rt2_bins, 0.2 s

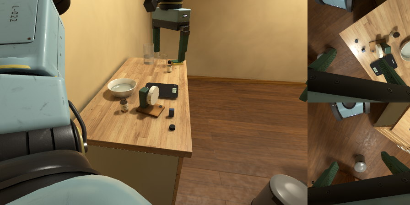R 420 32 369, 0 0 -100, 0 100 0, 110. L 401 439 360, 0 0 -100, 0 100 0, 110. Camera 73 71 504, 49 66 -57, 81 -59 0

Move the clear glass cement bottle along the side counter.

0 128 128 109 128 128 128 0 128 128 108 128 128 128 0
